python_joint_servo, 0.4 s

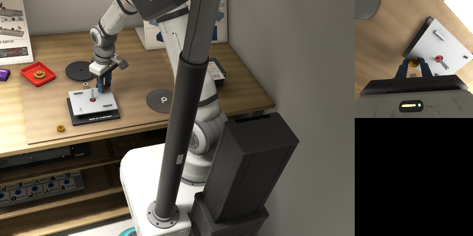R joints -24 29 116 0 35 162, 491 189 75, 0 0 -100, -66 75 0, 33. Torso joints 480. Base. Camera -541 402 981, 63 -33 -70, -34 -93 13
arm.servo_j([-0.413, 0.511, 2.023, -0.001, 0.609, 2.835])
arm.gripper.move(0.033)
torso.move(0.480)
base.move(0.000, 0.000, 0.000)

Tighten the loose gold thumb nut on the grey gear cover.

arm.servo_j([-0.414, 0.514, 2.019, -0.002, 0.617, 2.032])
